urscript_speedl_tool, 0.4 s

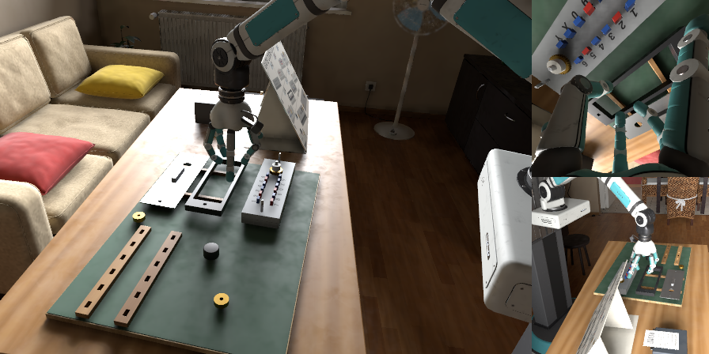R -57 494 880, 1 100 0, -96 1 28, 46, tips 0 -31 147, 111 -36 131, 18 25 146, -18 25 146, -113 -36 129. Base. Camera 591, 3 53 85, 100 -5 0

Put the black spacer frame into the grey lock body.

speedl(in_tool([0.037, 0.064, 0.032, 0.00, 0.01, -0.13]), a=5)
rq_move(145)
set_thumb([0.000, -0.031, 0.000])
set_index([0.000, 0.000, 0.000])
set_middle([0.019, 0.024, 0.000])
set_ring([-0.016, 0.023, 0.000])
set_little([0.000, 0.000, 0.000])
set_base([0.000, 0.000, 0.000])
